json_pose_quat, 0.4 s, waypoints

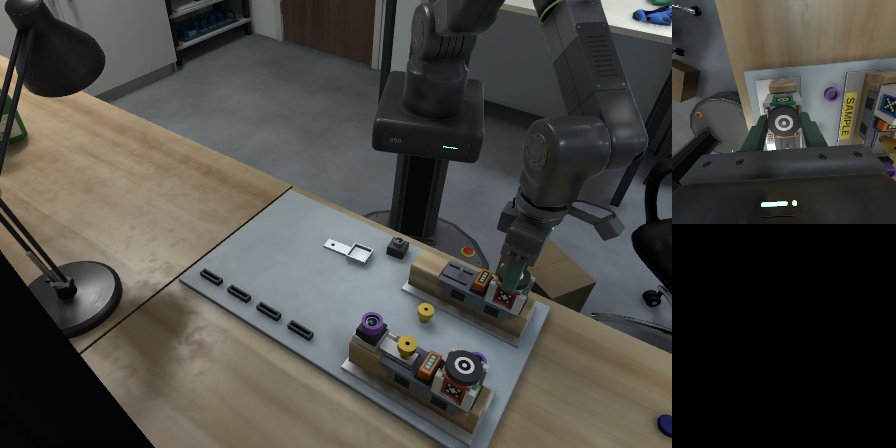R 624 167 878, 0 0 -100, 93 -37 0, 46. Base. Camera 1187 1 1425, -74 -15 -66, -22 98 2
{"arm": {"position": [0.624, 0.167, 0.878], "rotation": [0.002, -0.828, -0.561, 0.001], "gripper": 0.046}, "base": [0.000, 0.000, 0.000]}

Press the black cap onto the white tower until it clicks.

{"arm": {"position": [0.624, 0.167, 0.873], "rotation": [0.000, -0.830, -0.557, 0.000], "gripper": 0.036}}
